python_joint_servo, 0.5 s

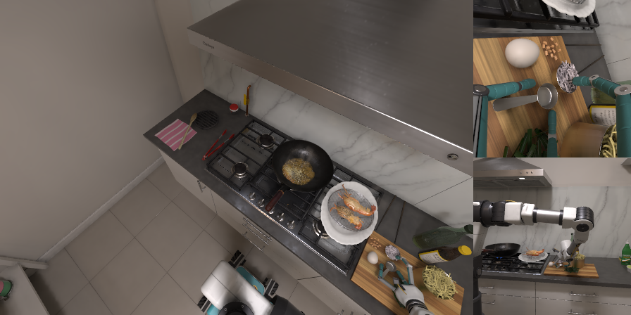R joints 78 92 -122 107 -16 -5 155, 532 -457 38, 72 19 -67, 54 -76 37, 69, tips 0 -39 199, 39 23 199, -33 20 199. Torso joints 467. Base. Camera 29 32 1074, 42 34 -84, 63 -78 -1
arm.servo_j([1.354, 1.606, -2.131, 1.875, -0.285, -0.094, 2.710])
arm.gripper.move(0.069)
arm.move_thumb(0.000, -0.039, 0.199)
arm.move_index(0.039, 0.023, 0.199)
arm.move_middle(-0.033, 0.020, 0.199)
torso.move(0.467)
base.move(0.000, 0.000, 0.000)

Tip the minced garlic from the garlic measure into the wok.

arm.servo_j([0.960, 1.738, -1.669, 2.098, 0.194, -0.184, 2.245])
arm.gripper.move(0.056)
arm.move_thumb(0.000, -0.034, 0.198)
arm.move_index(0.027, 0.015, 0.197)
arm.move_middle(-0.025, 0.015, 0.198)
